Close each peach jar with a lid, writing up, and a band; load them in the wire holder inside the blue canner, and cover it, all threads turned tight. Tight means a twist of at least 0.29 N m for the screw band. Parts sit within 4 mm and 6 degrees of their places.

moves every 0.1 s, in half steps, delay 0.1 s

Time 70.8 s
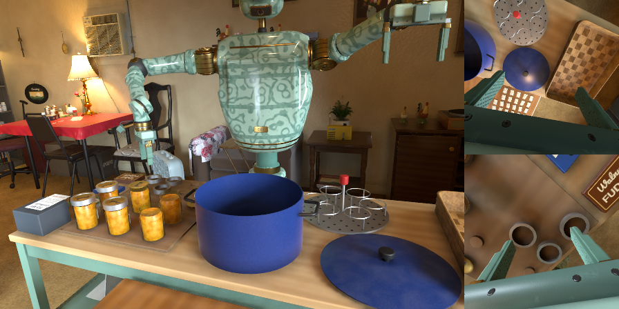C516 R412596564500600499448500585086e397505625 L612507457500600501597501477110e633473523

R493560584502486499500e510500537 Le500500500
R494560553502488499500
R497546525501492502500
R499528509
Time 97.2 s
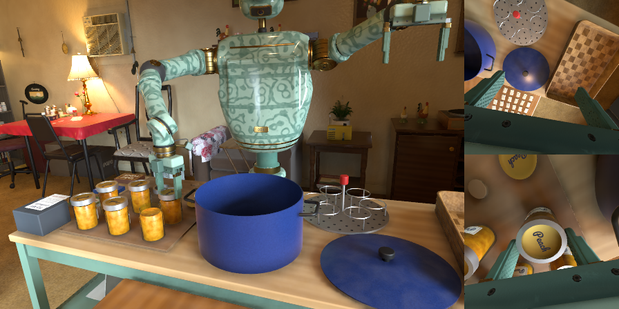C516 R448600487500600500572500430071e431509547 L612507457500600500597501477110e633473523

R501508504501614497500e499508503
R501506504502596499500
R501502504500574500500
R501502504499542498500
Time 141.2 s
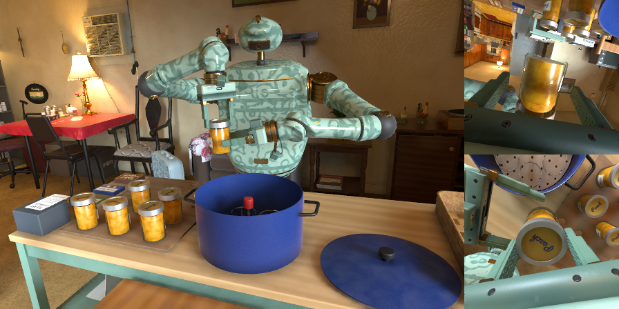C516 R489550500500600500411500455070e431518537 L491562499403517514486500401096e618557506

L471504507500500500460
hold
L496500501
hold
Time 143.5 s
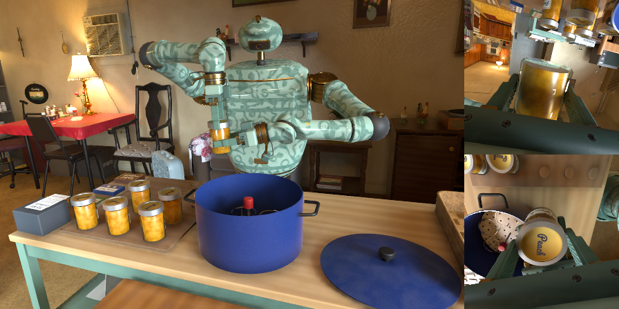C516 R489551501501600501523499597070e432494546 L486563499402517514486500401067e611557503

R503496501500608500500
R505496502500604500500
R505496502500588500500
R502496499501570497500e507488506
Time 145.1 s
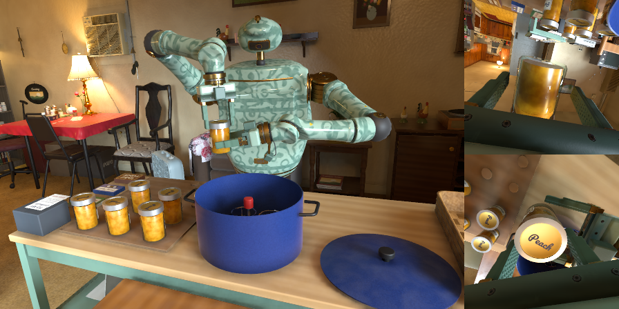C516 R489551500502600499595498532071e437484551 L490563499403517515485501401096e613558504

R515496484499440503500 L606494486497500499500
R522498473499414503500 L614494485
R525496469498400501500 L614494485500500500500
R524498467500392500500 L614494485
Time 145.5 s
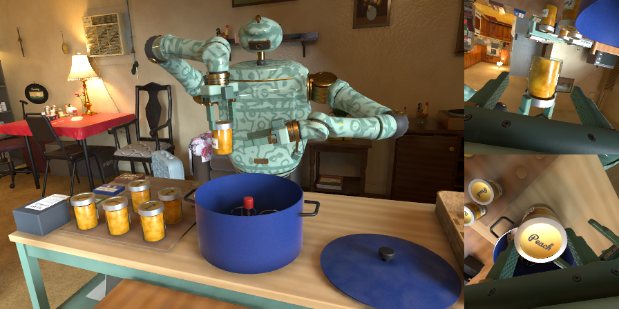C516 R492551496501600500568499574071e438489546 L513562495403518514486500401096e631559513

R525500469498392501500 L608494487
R525502469498392501500 L596494488500502500500
R524502467498392501500 L583496488
R522502468497394499500 L557496493e526494531
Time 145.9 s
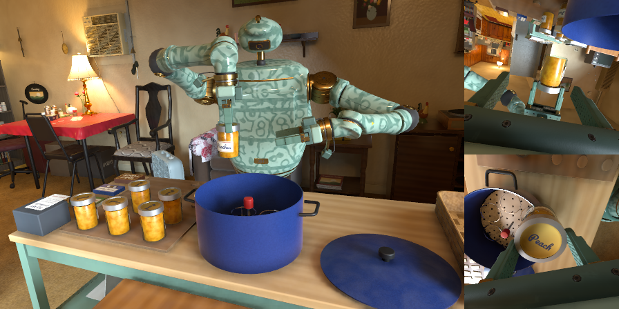C516 R498551489501600501494499600071e442500537 L535561492402517514486500401096e646557526

R522506468497392499500 L537496497e514502520
R523510470497390499500 L517498500
R523512470496392500500 L506500500
R522518473496390500500
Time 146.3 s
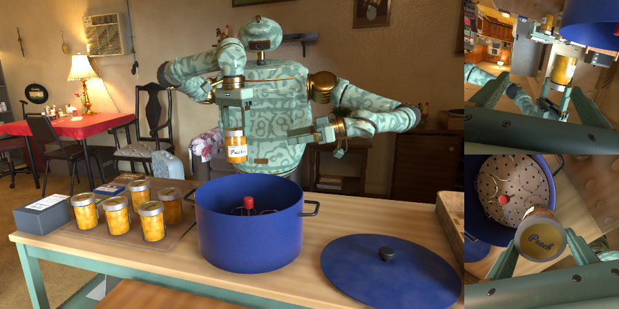C516 R503553482500600501424500565071e450511530 L542560491402517514485500401096e650556531

R518526478498396501500
R512544487498408501500 L499498503
R508564493497426499500
R502584499497458499500
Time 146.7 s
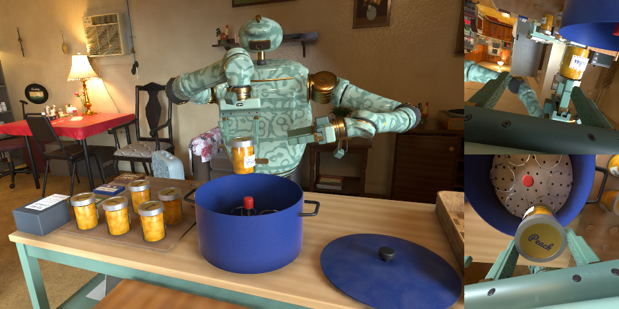C516 R506561477500600500400500498071e456523526 L542560491402517514485500401096e650556531

R501596502500484500500
R501580502
R501554502
R501534504
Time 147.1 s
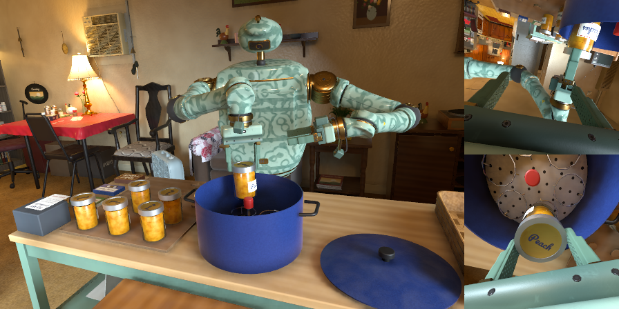C516 R507579476500600500401500485071e456539526 L542560491402517514485500401096e650556531

R500522504
R499510503
hold
hold
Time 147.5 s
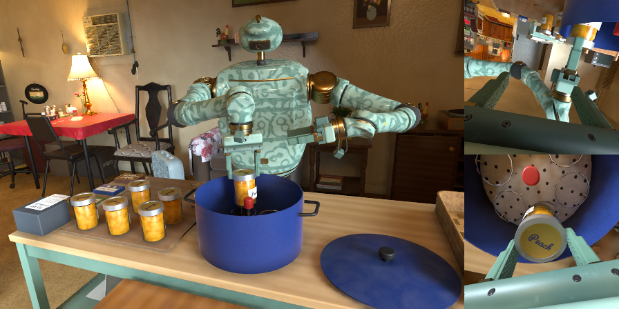C516 R507584477500600500401500485071e455543527 L542560491402517514485500401096e650556531

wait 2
R495512504503500501500
R489526506505500502500
R489530506
R495522504
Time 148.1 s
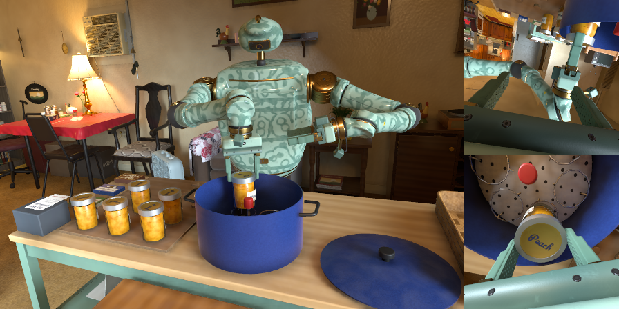C516 R506587477499600502401500485071e455545527 L542560491402517514485500401096e650556531

R499518503
R501516502
R501524502
R501534502
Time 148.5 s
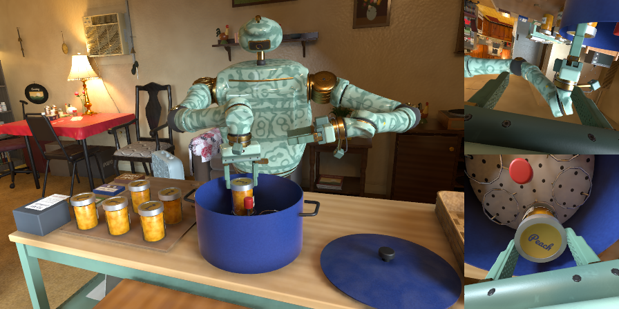C516 R505592477499600503401499485071e455548527 L542560491402517514485500401096e650556531

R501534502
R501526502
R500518500
R500512500
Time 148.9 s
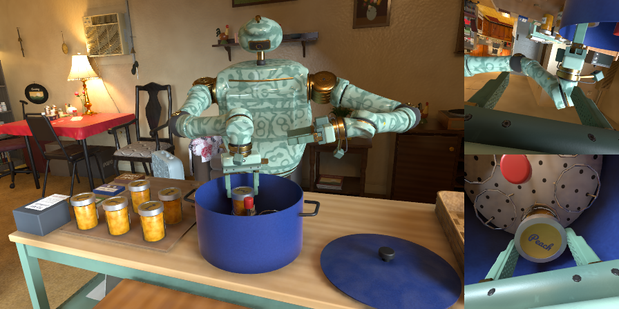C516 R505600477499600502401500485071e456553529 L542560491402517514485500401096e650556531

hold
R501502502
hold
hold
R501504502500500500510
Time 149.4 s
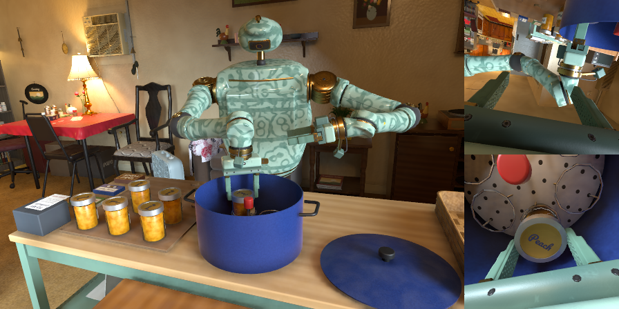C516 R505601477499600502401499485071e456554529 L542560491402517514485500401096e650556531

hold
hold
hold
R500484500
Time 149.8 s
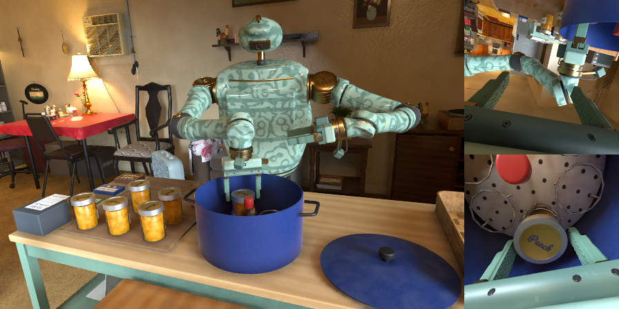C516 R505602477498600502401499485081e456554529 L542560491402517514485500401096e650556531

R500460500
R498428501
R497402503
R470412511499506498506
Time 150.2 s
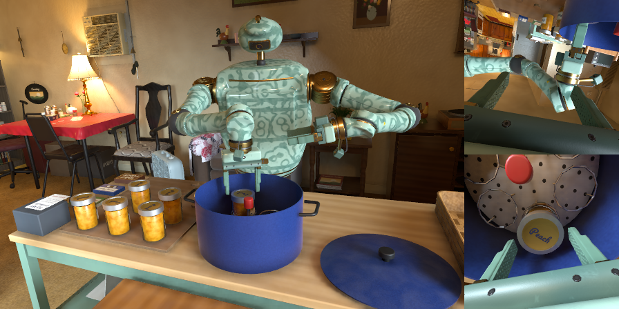C516 R505594477499600502401499485081e455549528 L542560491402517514485500401096e650556531

R426456526499516498500
R391490539500520500500
R379500543500522500500
R378500546500524500500
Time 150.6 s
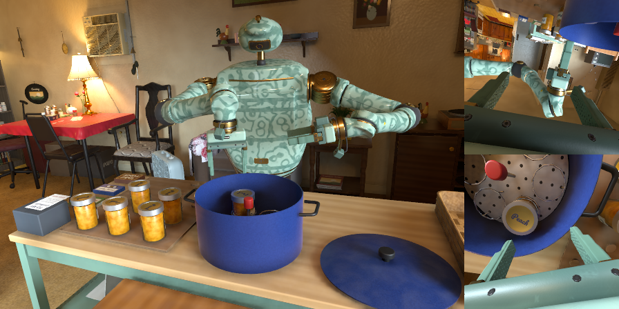C516 R492582482499600501400500494087e441542531 L542560491402517514485500401096e650556531

R380502545500524500500
R380504545502522499500
R380506545503522501500
R378506546501524502500
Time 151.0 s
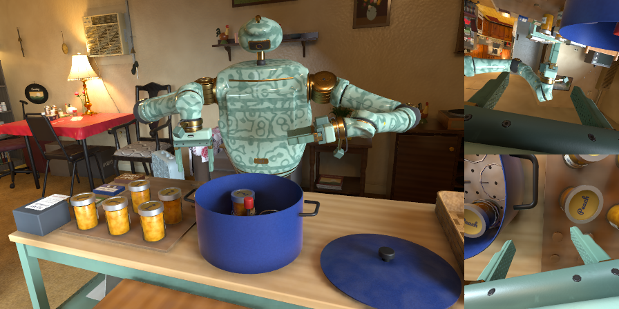C516 R467583491501600501401500511087e420542545 L542560491402517514485500401096e650556531

R380506545501524502500
R380510545500524500500
R382514544500522500500
R388516542499522503500
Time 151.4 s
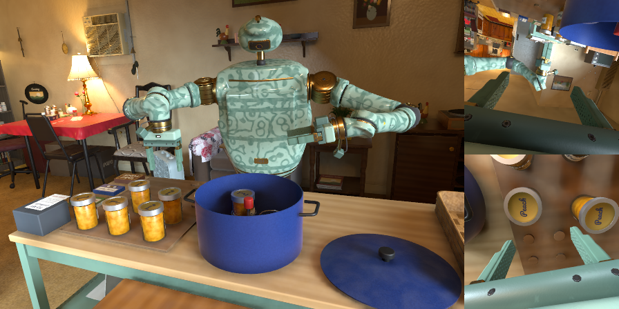C516 R442584500501600500404501528087e405542562 L542560491402517514485500401096e650556531

R403518537499518503500
R427522527501514502500
R455524517501510502500
R479518508500506500500
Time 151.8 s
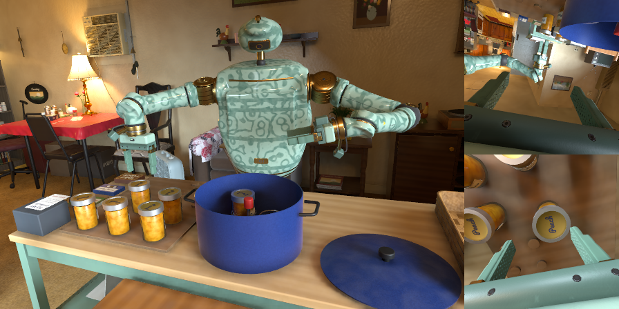C516 R421588508500600500409500541087e399543576 L542560491402517514485500401096e650556531

hold
hold
hold
hold
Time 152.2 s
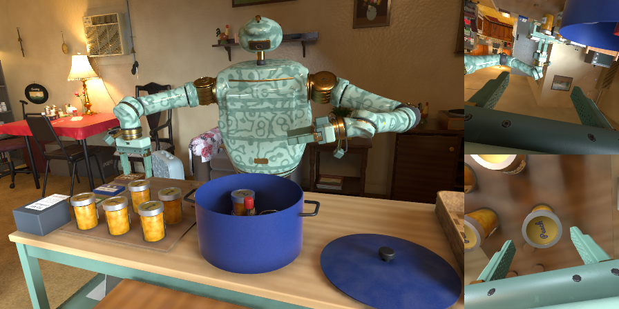C516 R418591509500600500410501543087e398543578 L542560491402517514485500401096e650556531

hold
R502500499
hold
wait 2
R499522503
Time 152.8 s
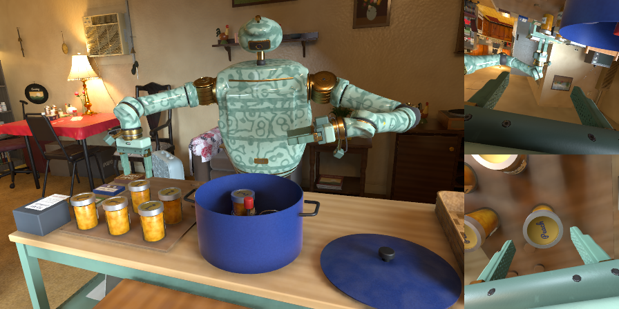C516 R419591508500600500410500543087e398543578 L542560491402517514485500401096e650556531

R497544503
R497546503501500502500
R498534501
R500524500
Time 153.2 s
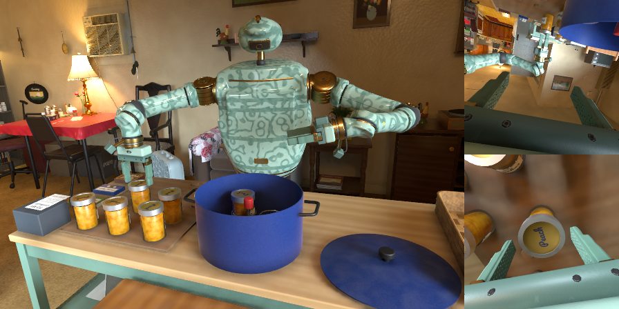C516 R418598509500600500410500543087e399546579 L541560491402517514485500401096e650556531

R501518502
hold
R501502502500500500471
hold
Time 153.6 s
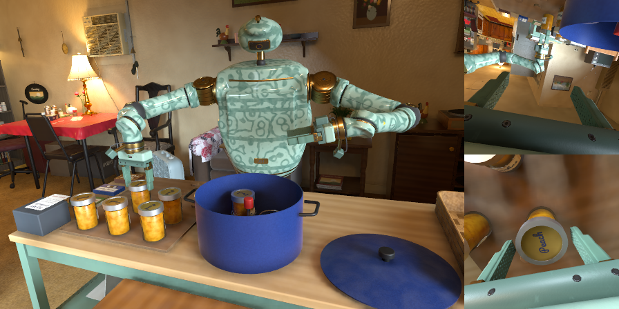C516 R418602509500600500410500543084e399548579 L542560491402517514485500401096e650556531

hold
hold
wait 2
R500480500500498500500 L462498506e477524483
R504454500500494500500 L421498512e454538462
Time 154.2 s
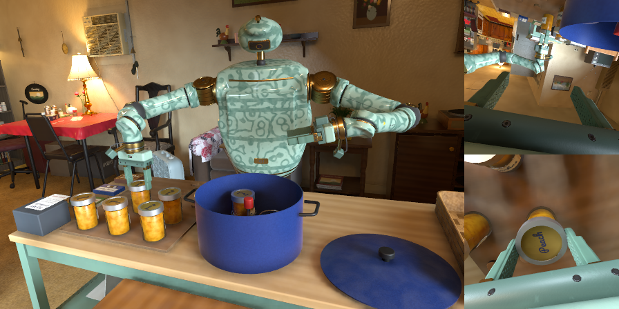C516 R418602509500600500410500543070e399548579 L541560491402517514486500401096e650556531

R516422498500484500500 L389496516
R535398496499474498500 L377496520
R559396491497468499500 L382496521
R577404490498464501500 L396496518
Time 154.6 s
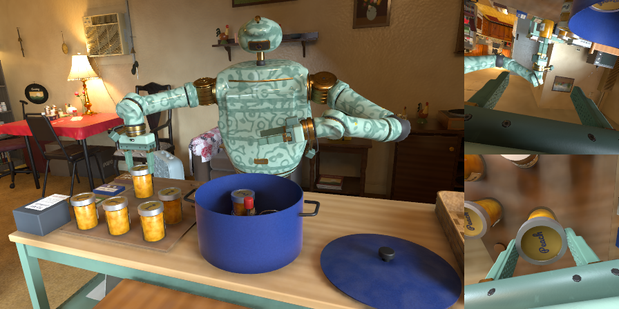C516 R423585508500600500405500530070e399543576 L517560495403517515485500401096e637563520

R594416488500464500500 L421498512
R601426485499464498500 L452498508e464494477
R608434487499464498500 L479498506e485494489
R611438488500464500500 Le497496497
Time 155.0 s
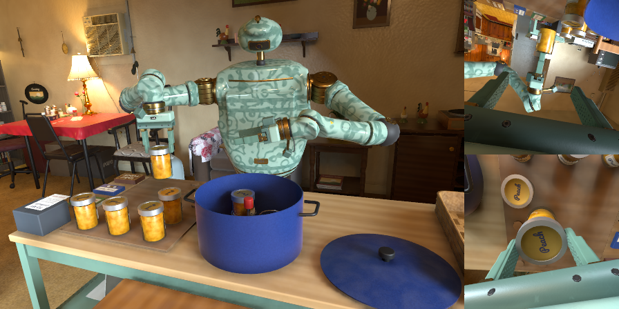C516 R443569505500600500400500504070e403535565 L502560497403518515485500401096e624564512

R611446488500466500500
R612450486499466498500
R613454488499466498500
R613456488497466499500
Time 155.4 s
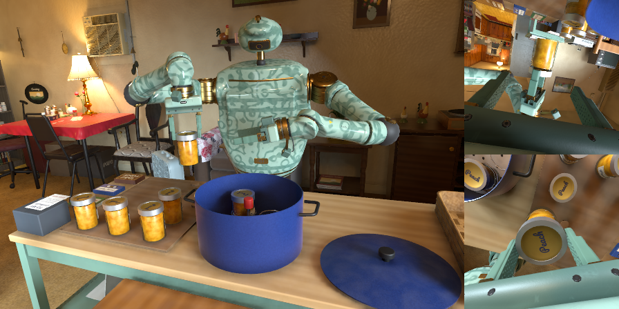C516 R466558503500600500402500479070e413526551 L502560497403518514486500401096e623564511

R603462489497468499500e568462447
R588468490499474498500e561466458
R562476494499482498500e543478473
R539484496500488500500
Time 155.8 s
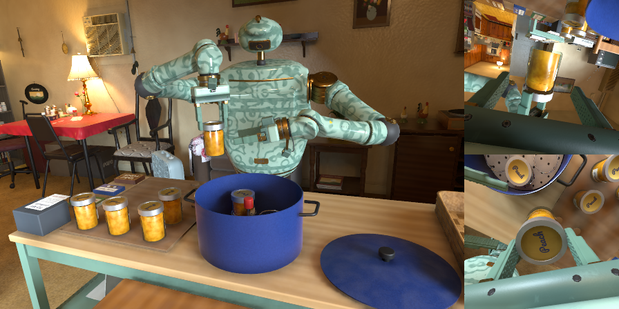C516 R486551501500600500409500459070e427519539 L502560497403518514486500401096e623564511

R516490498
hold
R499498503499500498500
hold
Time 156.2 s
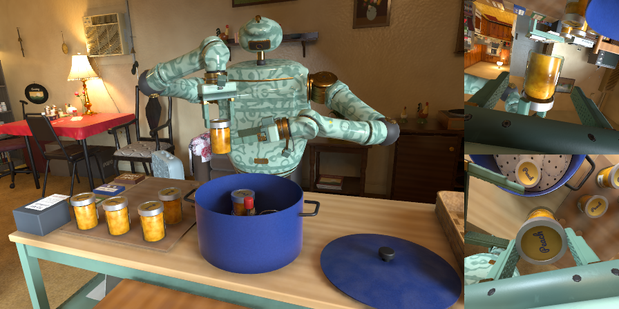C516 R489550500500600500410500455070e431517537 L502560497403518514486500401096e623564511

hold
hold
R500496500
L486502503
L463508505
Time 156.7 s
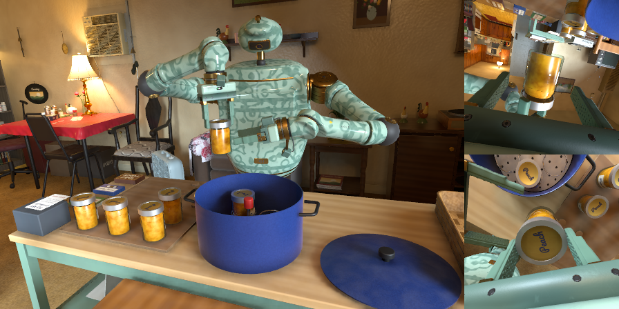C516 R489550500500600500411500455070e431518537 L502560497403518514486500401096e623564511

L445512508501500502500
L437512509
L446510510e454500481
L462504508e469494486
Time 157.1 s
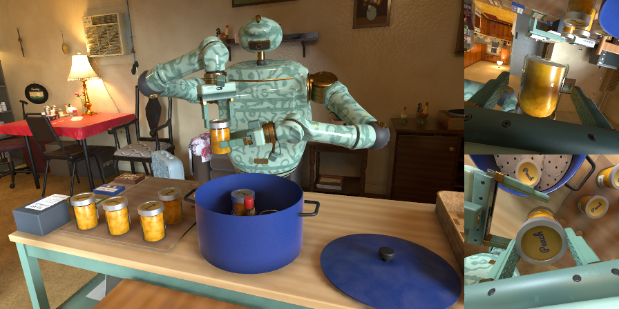C516 R489550500500600500411500455070e431518537 L490563498403517515485500401096e614566508

L480502503498500501460
L493500503
hold
hold
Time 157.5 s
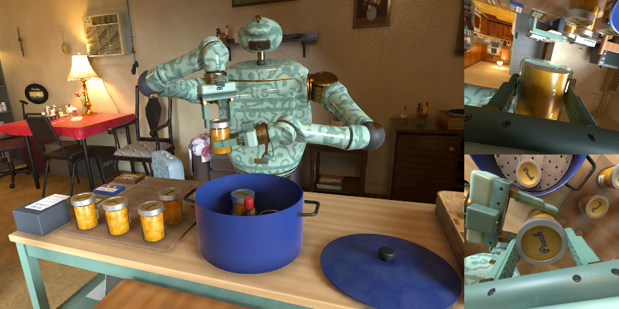C516 R489550500500600500411500455070e431518537 L486564499403517514485500401066e610566507

hold
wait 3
R501496502500524500500
R501496502501552502500
R501496502501580502500
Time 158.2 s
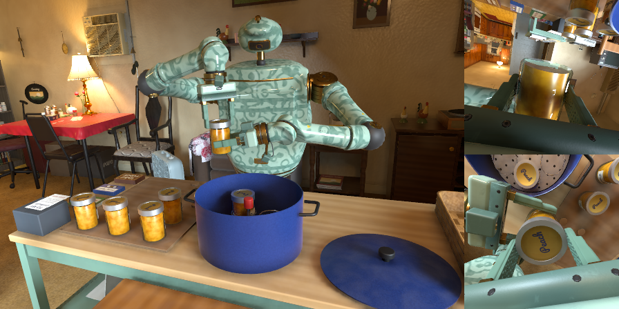C516 R489550500500600500406500466070e431517537 L486564499403517514485500401066e610566507

R501496502501600502500
R503496501500608500500
R503496501500608500500
R503496501502608499500
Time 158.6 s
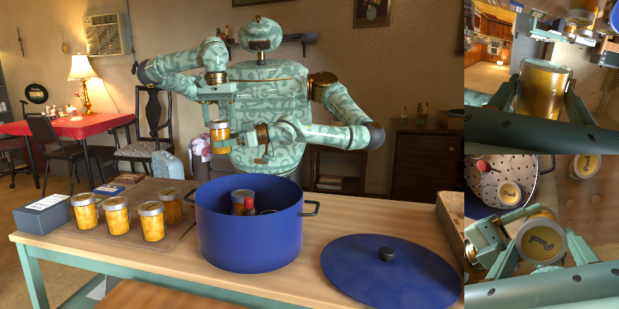C516 R490551500500600500407500538070e430509540 L486564499403517514485500401066e610566507

R502496499502608499500
R502496499500608500500
R503496501500610500500
R503496501500608500500
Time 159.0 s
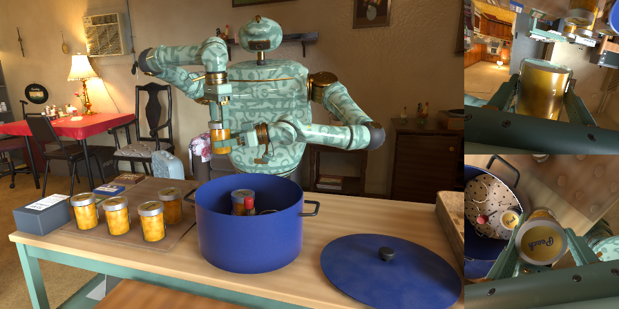C516 R490551500500600501463499593070e432499543 L486564499403517514485500401066e610566507

R503496501502610499500
R503496501502610499500
R503496501500610500500
R503496501500608500500
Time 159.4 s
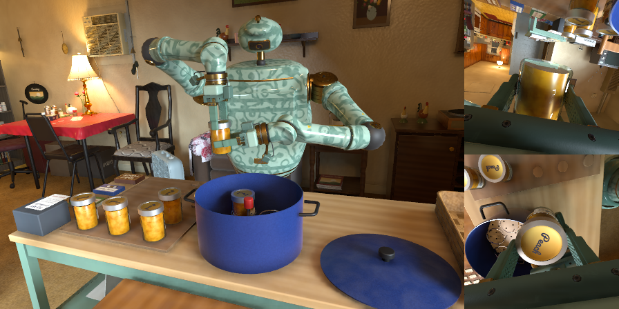C516 R489551500500600501542499591070e435491547 L486564499402517514485500401066e610566507

R502496499500604500500e516472513
R502496499499590498500e507488506
R497496499501574497500e499498503
R499498503502544499500
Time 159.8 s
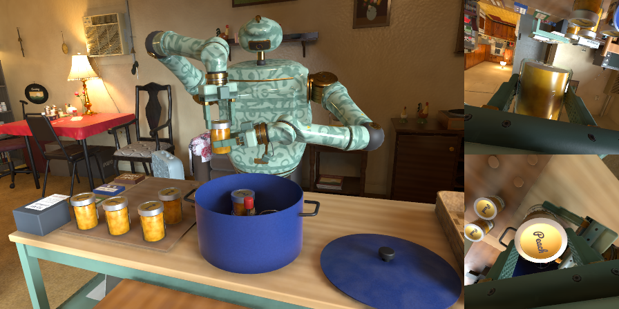C516 R490551500500600500590500544071e438485549 L486564499403518517483501401066e609566507

R501498502502520499500
hold
hold
L502498493501492502530
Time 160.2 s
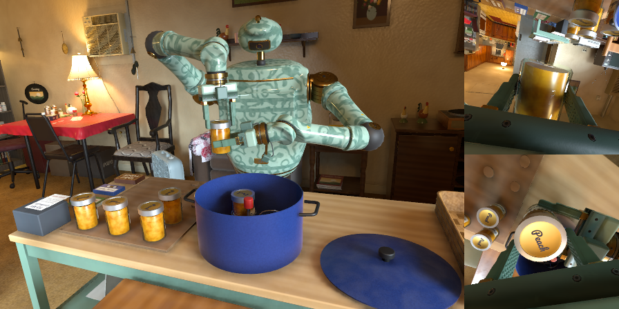C516 R490551500501600500594499535070e438485549 L486564500403518518482500402066e609566507

hold
L502500495500492500500
hold
L506498500
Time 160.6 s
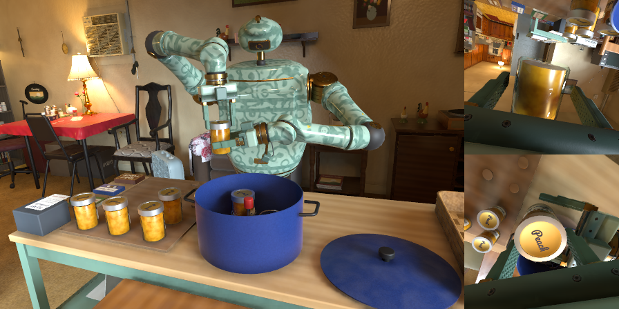C516 R490551500501600501595499531070e438485549 L486563499403518515485500401096e610566506

L533494496
R501496497500496500500 L561492492
R501496470500480500500 L577490490
R500496438498460501500 L577488490
